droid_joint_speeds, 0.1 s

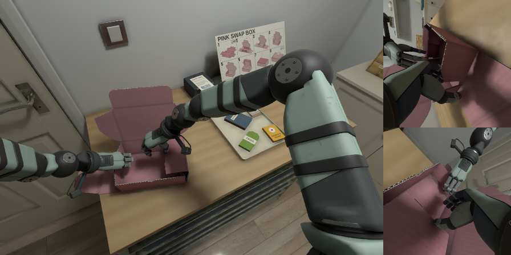R joints 118 11 35 94 0 -15 -80, 514 7 86, 12 -1 -99, 13 99 1, 39, tips 12 13 105, 17 65 105, 3 65 105, -11 65 102. L joints 120 11 -4 102 -41 -1 -109, 524 144 42, 49 -2 -87, 6 100 1, 45, tips 13 -10 104, 18 -68 106, 3 -68 105, -10 -68 102. Torso joints 765. Base. Head -14 49. Camera 130 -17 636, 64 -16 -75, -25 -97 0

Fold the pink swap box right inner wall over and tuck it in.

[0.21, 0.36, 0.00, 0.23, -0.15, -0.16, 0.00, 0.39, 0.004, -0.013, -0.003, 0.000, 0.000, 0.000, 0.000, 0.000, 0.000, 0.000, 0.000, 0.000, 0.01, 0.01, -0.01, 0.03, -0.01, 0.01, -0.02, 0.44, 0.000, 0.000, 0.000, 0.000, 0.000, 0.000, 0.000, 0.000, 0.000, 0.000, 0.000, 0.000, 0.000, 0.000, 0.000, 0.00, 0.00, 0.00]
